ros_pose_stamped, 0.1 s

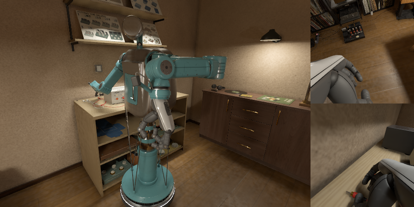R 171 -796 849, 17 -52 -84, -95 -30 0, 13, tips 17 27 106, 18 67 108, 6 43 74. L 336 593 1028, 43 -33 -84, 38 -78 50, 12, tips 17 -28 106, 17 -66 108, 6 -44 74. Base. Camera 538 953 1276, -51 -81 -29, -85 53 1
right_pose: {position: {x: 0.1706, y: -0.7956, z: 0.8488}, orientation: {x: 0.772, y: -0.568, z: 0.232, w: 0.168}}
right_gripper: {position: 0.0132}
right_thumb: {thumb_x: 0.0173, thumb_y: 0.0269, thumb_z: 0.1062}
right_index: {index_x: 0.0175, index_y: 0.0670, index_z: 0.1077}
right_middle: {middle_x: 0.0062, middle_y: 0.0432, middle_z: 0.0743}
left_pose: {position: {x: 0.3357, y: 0.5930, z: 1.0284}, orientation: {x: 0.928, y: 0.244, z: 0.175, w: 0.222}}
left_gripper: {position: 0.0121}
left_thumb: {thumb_x: 0.0169, thumb_y: -0.0279, thumb_z: 0.1065}
left_index: {index_x: 0.0174, index_y: -0.0664, index_z: 0.1081}
left_middle: {middle_x: 0.0063, middle_y: -0.0436, middle_z: 0.0742}
base: {forward: 0.0000, left: 0.0000, turn_left: 0.000}

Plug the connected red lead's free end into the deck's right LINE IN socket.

right_pose: {position: {x: 0.1726, y: -0.8002, z: 0.8339}, orientation: {x: 0.772, y: -0.567, z: 0.233, w: 0.167}}
right_gripper: {position: 0.0136}
right_thumb: {thumb_x: 0.0173, thumb_y: 0.0268, thumb_z: 0.1062}
right_index: {index_x: 0.0175, index_y: 0.0671, index_z: 0.1077}
right_middle: {middle_x: 0.0061, middle_y: 0.0426, middle_z: 0.0743}
left_pose: {position: {x: 0.3357, y: 0.5931, z: 1.0284}, orientation: {x: 0.928, y: 0.244, z: 0.175, w: 0.222}}
left_thumb: {thumb_x: 0.0169, thumb_y: -0.0280, thumb_z: 0.1065}
left_middle: {middle_x: 0.0063, middle_y: -0.0439, middle_z: 0.0734}
base: {forward: -0.0001, left: 0.0000, turn_left: 0.000}
